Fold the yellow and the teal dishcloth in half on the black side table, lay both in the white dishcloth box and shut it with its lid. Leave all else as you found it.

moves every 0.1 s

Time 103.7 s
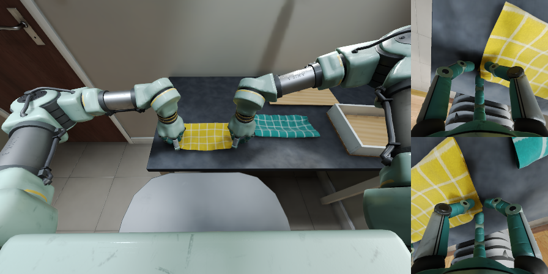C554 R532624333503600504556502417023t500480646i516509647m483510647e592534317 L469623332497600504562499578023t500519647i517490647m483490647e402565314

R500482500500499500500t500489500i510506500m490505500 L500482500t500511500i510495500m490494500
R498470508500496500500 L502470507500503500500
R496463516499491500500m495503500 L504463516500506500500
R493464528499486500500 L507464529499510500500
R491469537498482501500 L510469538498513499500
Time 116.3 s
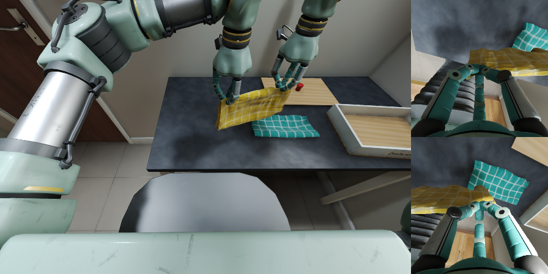C554 R562573355500600500598500480000t500493648i506503649m491505648e593493295 L516573339500600500566500575000t500505648i507497648m489494648e449529323

B502494496
B505486490
B508476484
R504501500500500501500 B511466477
B514457471
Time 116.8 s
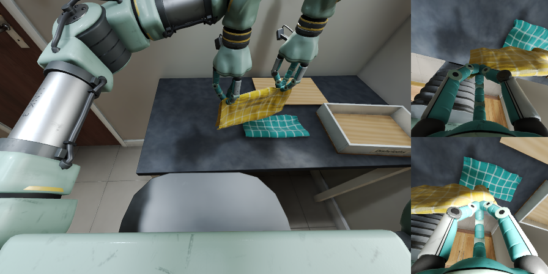C554 R563573356501600500598499480000t500493648i506503649m491505648e595493296 L516573340500600500566500575000t500505648i507497648m489494648e451529324

B516449465
B517443462
B519438458
L500498498 B520435456
B520433454
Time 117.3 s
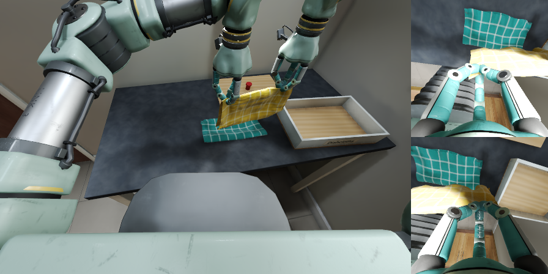C554 R562573355500600500598500480000t500493648i506503649m491505648e594493295 L516573339500600500566500575000t500505648i507497648m489494648e449529323

B520432454
B520433455
B519436457
B518441460
B516447463
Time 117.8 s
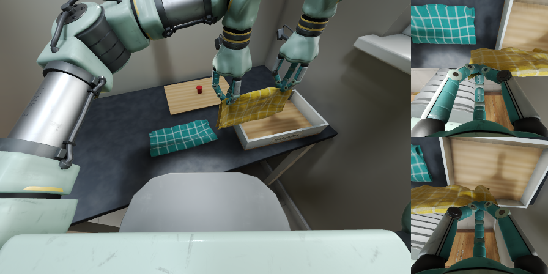C555 R562574355499600500598501480000t500494648i506503649m491505648e593492294 L515573339499600500566501575000t500505648i506497648m489494648e448529323

B515454468
B512462474
B510470480
B506480486
B503490493
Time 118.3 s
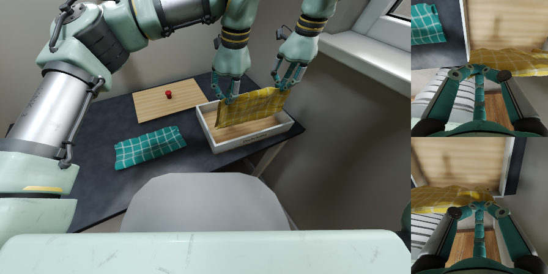C555 R561574355499600500598501480000t500494648i506503649m490505648e592492295 L515573339499600500566501575000t500505648i506497648m489494648e447529323

hold
hold
hold
hold
R503500500
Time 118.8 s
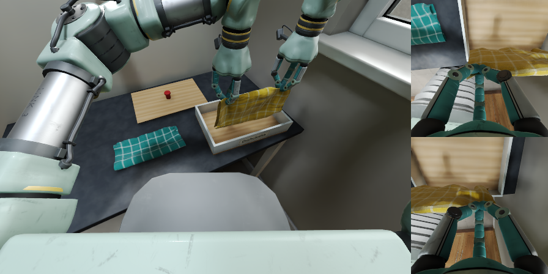C554 R562573355500600500598500480000t500494648i506503649m490505648e594493295 L515573340500600500566500575000t500505648i506497648m489494648e449529324

hold
hold
hold
hold
hold
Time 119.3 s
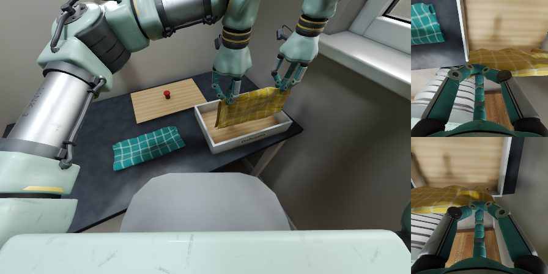C554 R562573355500600500598500480000t500494648i506503649m490505648e593493295 L515573339500600500566500575000t500505648i506497648m489494648e449529323

hold
hold
R503507496e507509504 L503507495
R506516493500499500500e516516504 L506516492500499500500
R511528490500498500500e526527505 L512528488500498500500
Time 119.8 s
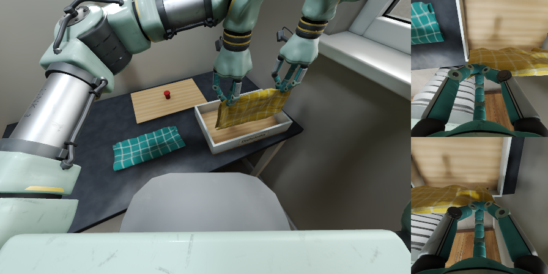C554 R563575355500600500598500480000t500494648i506503649m490505648e595494295 L516575339500600500566500575000t500505648i506497648m489494648e450530324

R513537490e530536507 L514538488
R510543498e525543514 L510544496501498500500
R503546508500499500500e516548521 L503546506
R496545518e505550528 L496545517
R491544524e498551531 L490545524
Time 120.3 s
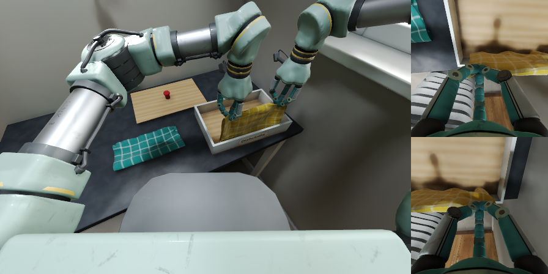C554 R566591356500600500598500482000t500494648i506503649m490505648e604509301 L519591339499600500564500576000t500505648i506497648m489494648e451542325

R488542528e491549531 L488543528500500499500
R488541530 L488542530
R488540531 L487540532
R487539533 L487539533
R486536535 L485536535
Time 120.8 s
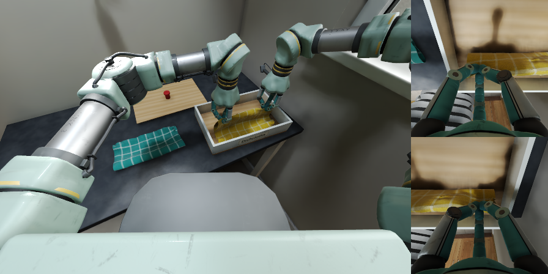C554 R562608367500600499598500482000t500494648i506503649m490505648e598525311 L515608351500600500564500576000t500505648i506497648m489494648e449552326

R485533536 L485533536
R486527534 L486526534
R488521529 L488521530
R490515524 L490515524
R492511519 L491512519
